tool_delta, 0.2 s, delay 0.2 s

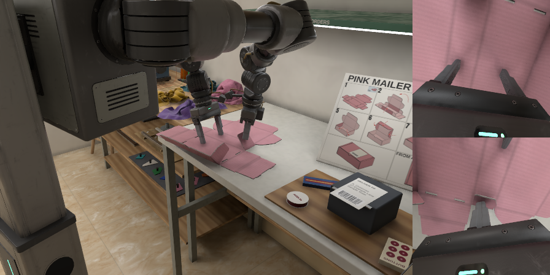R 132 477 1029, -10 99 10, 28 -7 96, 0. L 12 509 1097, 23 95 -21, -68 0 -73, 90. Base. Camera 526, -1 42 91, 100 2 0

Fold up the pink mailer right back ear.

R506505529490519500500 L496502510499500500501 B500500500
